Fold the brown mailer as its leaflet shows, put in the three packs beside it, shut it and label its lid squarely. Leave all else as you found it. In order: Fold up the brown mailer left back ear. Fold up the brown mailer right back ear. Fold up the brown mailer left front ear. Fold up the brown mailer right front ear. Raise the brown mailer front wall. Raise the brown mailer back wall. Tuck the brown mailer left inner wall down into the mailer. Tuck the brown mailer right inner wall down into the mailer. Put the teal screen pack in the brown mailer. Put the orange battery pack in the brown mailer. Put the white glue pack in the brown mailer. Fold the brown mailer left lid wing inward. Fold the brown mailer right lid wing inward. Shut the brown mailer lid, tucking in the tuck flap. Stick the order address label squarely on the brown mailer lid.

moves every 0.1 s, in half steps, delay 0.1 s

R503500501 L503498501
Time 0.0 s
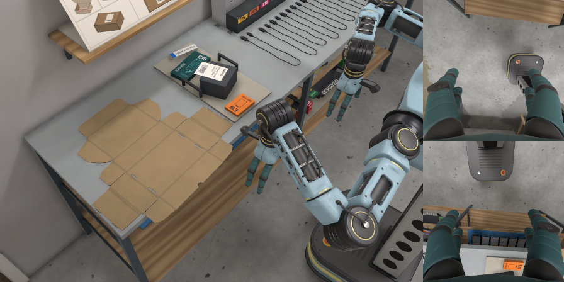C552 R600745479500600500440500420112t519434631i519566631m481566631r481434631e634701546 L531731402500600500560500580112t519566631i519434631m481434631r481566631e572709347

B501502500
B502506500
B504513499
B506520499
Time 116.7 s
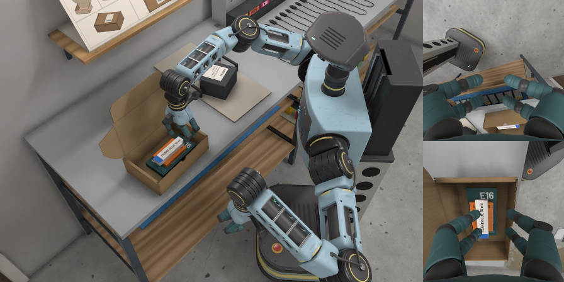C552 R466751453499600500579501438042t519471631i519529631m481529631r481471631e516698512 L515745371502599514411508456028t519522609i519478609m481478609r481522609e570730331

hold
B500504496
B501512490
B501522482
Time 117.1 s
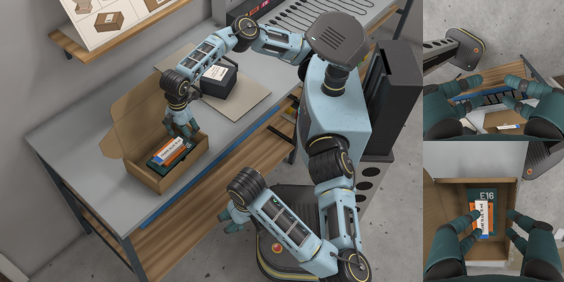C552 R466751454500600500578500438042t519471631i519529631m481529631r481471631e517698511 L514745371502599514410508456028t519522609i519478609m481478609r481522609e569730329

B502530475
B502538468
B503545462
B503551456
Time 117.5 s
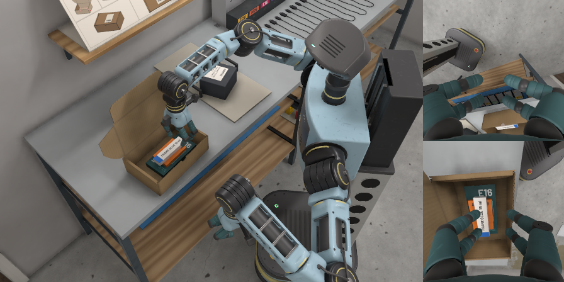C552 R464751450500600500573500432042t519471631i519529631m481529631r481471631e520698502 L506745364503599514407508463028t519522609i519478609m481478609r481522609e556730317

B504555452
B505559449
B505562447
B505564445
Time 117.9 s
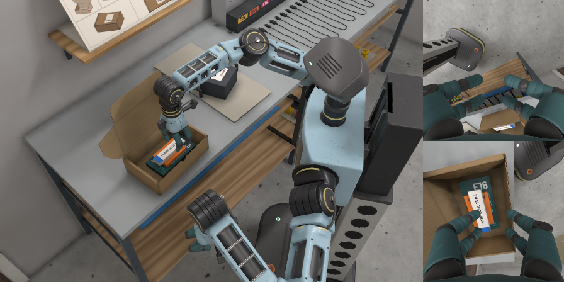C552 R461751445500600500563500422042t519471631i519529631m481529631r481471631e523698489 L490745354505599513403508477028t519522609i519478609m481478609r481522609e532730300

B505564445
B505563446
B505560449
B505556452
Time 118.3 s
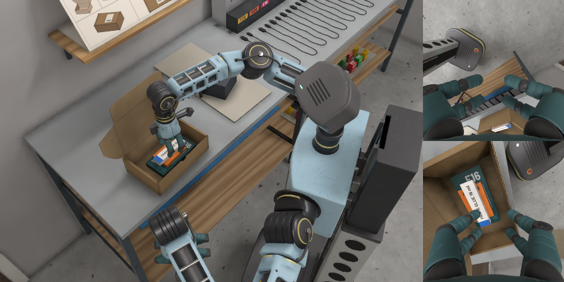C552 R456751439500600500550500413042t519471631i519529631m481529631r481471631e525698473 L471745345507599513401508492028t519522609i519478609m481478609r481522609e504730286

B504551456
B503545461
B502538467
B502530474
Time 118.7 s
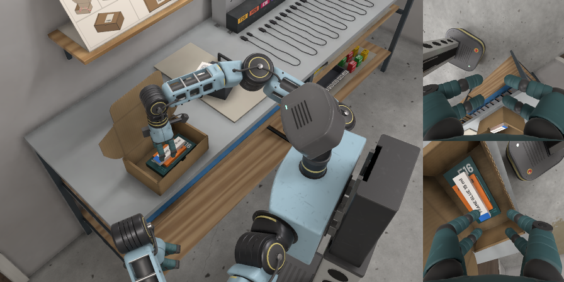C552 R453751436500600500540500408042t519471631i519529631m481529631r481471631e525698465 L456745341509599512400509503028t519522609i519478609m481478609r481522609e486729279

B501522481
B501513489
hold
hold
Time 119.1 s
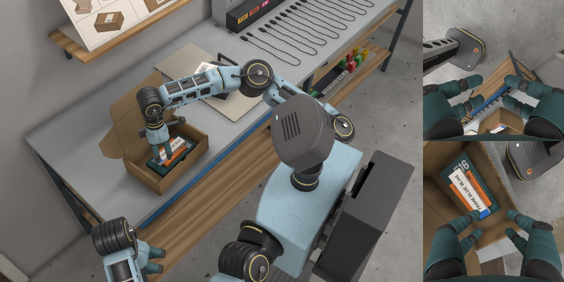C552 R450751435500600500534500406042t519471631i519529631m481529631r481471631e524698459 L448745340510599511401509509028t519522609i519478609m481478609r481522609e474729276

hold
hold
hold
hold
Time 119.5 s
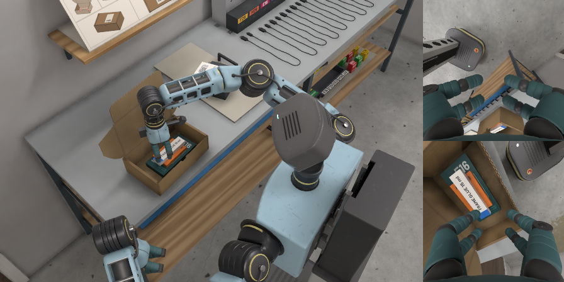C552 R451751435500600500534500406042t519471631i519529631m481529631r481471631e524698459 L449745340509599511401508509028t519522609i519478609m481478609r481522609e475730276

hold
hold
R525488546499490503500t500505500i500495500m500495500r500505500 L481494551502512506500
R546478589496482506500 L459488602506524510500
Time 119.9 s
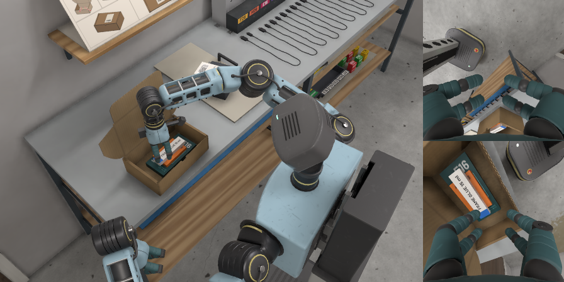C552 R451751435500600500534500406042t519471631i519529631m481529631r481471631e525697460 L449745340509599511401508509028t519522609i519478609m481478609r481522609e474728277

R568470626494476507500t500505500i500495500m500495500r500505500 L450484645510536515500
R578472635494476507500t500501500i500498500m500498500r500502500 L452480661511540517500
R582472631496476506500t500506498i500490497m500490497r500510497 L452482659514542518500
R585472626498476505500t500501500i500499500m500499500r500501500 L445484653514538518500e443416605
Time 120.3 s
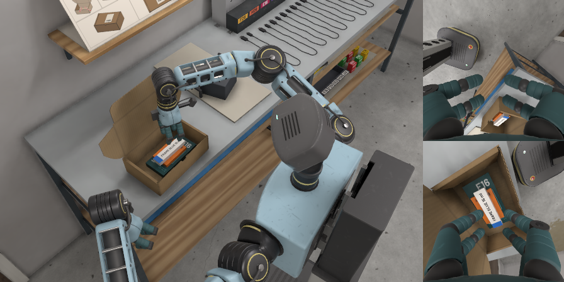C552 R461747455496600497547499411032t519476631i519524631m481524631r481477631e540695478 L440743364505599514404500529028t519522609i519478609m481478609r481522609e461711290

R585470626497476503500t500506499i500492498m500491498r500508498 L433486650513534516500e450426613
R581470627495474504500t500499501i500502501m500502501r500497501 L422486645512528514500e457438623
R572470633495472504500 L412488641510524513500
R558468634494470507500 L404490637509520512500
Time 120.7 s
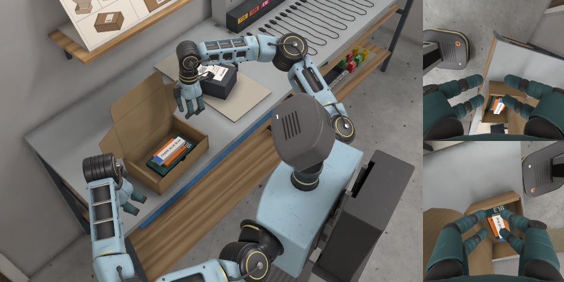C552 R475742477493600493559499419024t519480631i519519630m481519630r481481630e556697488 L428741389501598519413491548028t519522609i519478609m481478609r481522609e453700311

R518462631494468507500 L398492633508518510500
R479460620495466509500 L398494627508514510500
R447466588496470506500 L410496605507512508500
R437474553498476505500 L429496580505508507500
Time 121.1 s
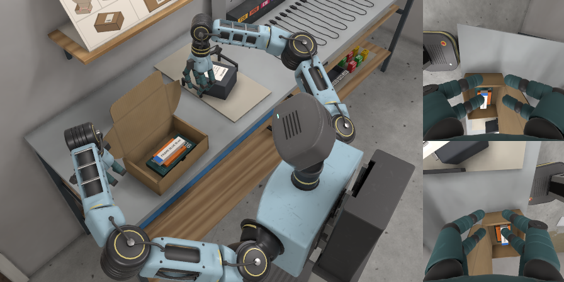C552 R478737496490599488572499430027t519478631i519522631m481521631r481478631e557699489 L413739409499598522418487556028t519522609i519478609m481478609r481522609e450698331

R455484522 L460496546
L482496520
hold
L502496499
